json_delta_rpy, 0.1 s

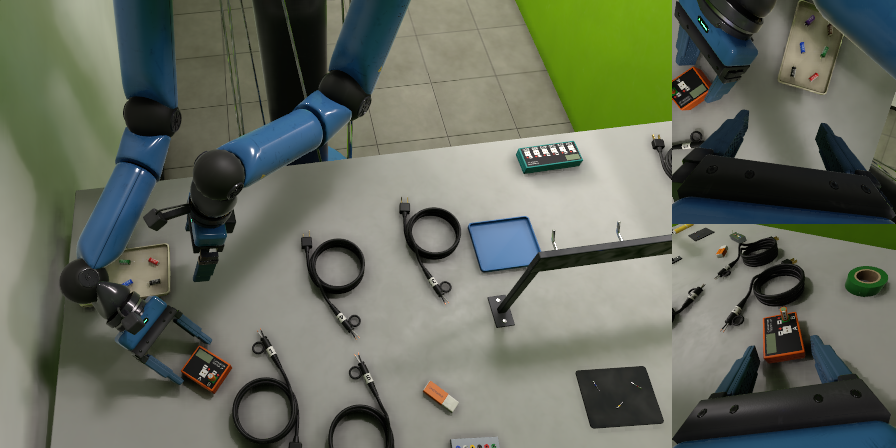R 623 -220 26, 47 66 -59, 81 -58 0, 72. L 453 -195 109, 7 -34 -94, -98 -17 -1, 94. Base. Camera 907 10 991, -48 5 -87, 9 100 1

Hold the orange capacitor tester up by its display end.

{"right": {"position": {"x": 0.3, "y": 0.6, "z": -1.7}}}
